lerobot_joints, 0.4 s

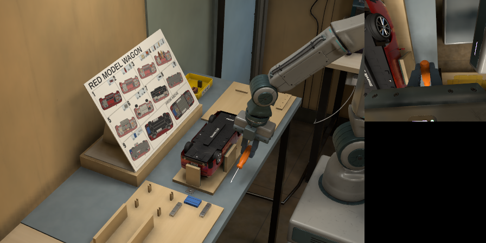R joints -24 -7 1 138 -5 42 119, 343 122 79, 14 0 -99, -99 1 -14, 18. Torso joints 369. Camera -48 1219 983, 40 -72 -57, -88 -48 -2
{"j1.pos": -24.2, "j2.pos": -7.1, "j3.pos": 1.4, "j4.pos": 138.1, "j5.pos": -4.6, "j6.pos": 41.8, "j7.pos": 119.2, "grip.pos": 16, "t1.pos": 369.3}

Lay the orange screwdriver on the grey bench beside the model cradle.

{"j1.pos": -23.5, "j2.pos": -4.2, "j3.pos": 1.2, "j4.pos": 140.4, "j5.pos": -5.4, "j6.pos": 36.7, "j7.pos": 119.2, "grip.pos": 13, "t1.pos": 369.3}
